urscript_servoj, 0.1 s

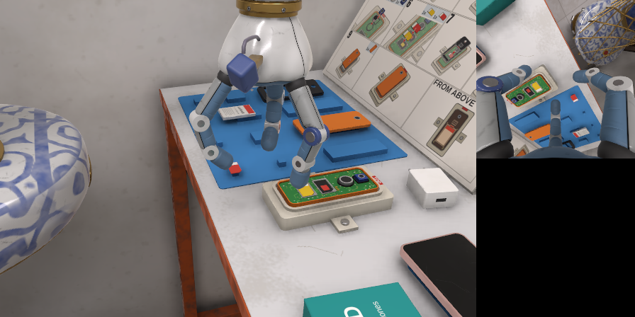R joints 20 17 0 120 -8 45 -128, 400 -150 79, -6 -8 -99, -41 91 -5, 68, tips 0 -50 147, 33 19 140, -33 19 140. Torso joints 451. Camera 228 -538 337, 30 80 -52, 93 -36 -1
servoj([0.3498, 0.2911, -0.0012, 2.1006, -0.1343, 0.7872, -2.2407])
rq_move(132)
set_thumb([0.000, -0.050, 0.147])
set_index([0.033, 0.019, 0.140])
set_middle([-0.033, 0.019, 0.140])
set_torso([0.451])

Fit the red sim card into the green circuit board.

servoj([0.3338, 0.2797, 0.0115, 2.1225, -0.1217, 0.7793, -2.2201])
rq_move(168)
set_thumb([0.000, -0.039, 0.141])
set_index([0.023, 0.014, 0.133])
set_middle([-0.024, 0.013, 0.133])
